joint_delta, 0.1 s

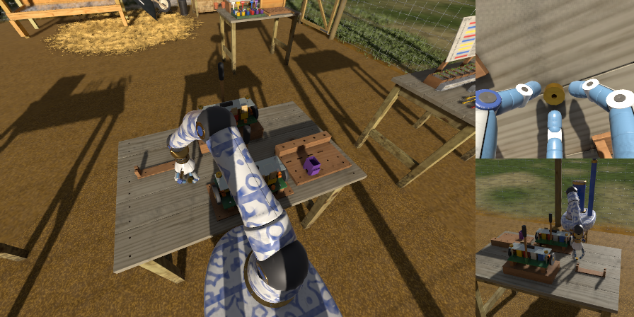R joints -7 55 16 85 -19 42 -8, 568 160 25, 0 0 -100, 79 62 0, 38, tips 0 -27 146, 23 13 146, -23 13 146. Torso joints 585. Base. Camera 12 123 785, 60 -23 -77, -36 -93 0

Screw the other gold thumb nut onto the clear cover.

R498510496500498489503494t500504500i498498500m503498500 B500500500
